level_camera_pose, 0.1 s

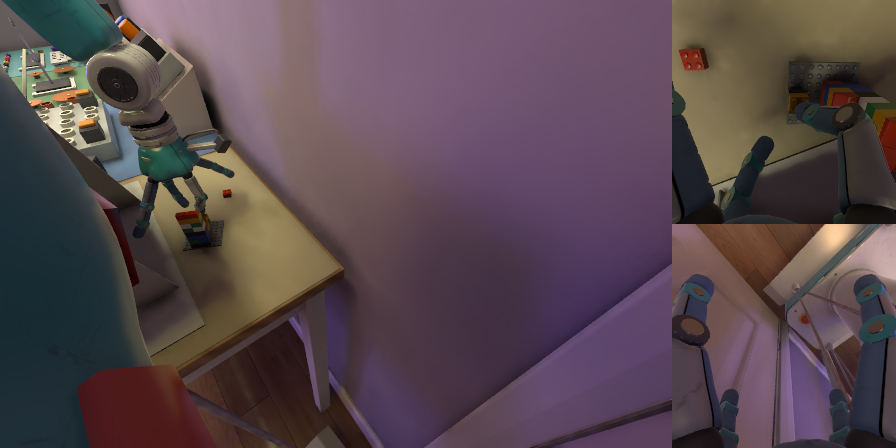R 185 517 -212, -1 100 -1, -68 0 73, 126, tips 0 -73 123, 72 0 123, 0 72 123, -72 0 123. L -259 342 390, 5 100 -4, 84 -6 -54, 30, tips 0 21 124, 96 0 109, 0 -22 123, -94 0 110. Base. Head 47 45. Camera 1187, 0 71 71, 100 0 0
R546629197499600499432500573126t500500500i500500500m500500500r500500500 L435586348505600496584494446030t500500500i500500500m500500500r500500500 B500500500 E500500

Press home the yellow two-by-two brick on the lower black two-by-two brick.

L435586348506600496584493446030t500499500i500500501r497500497
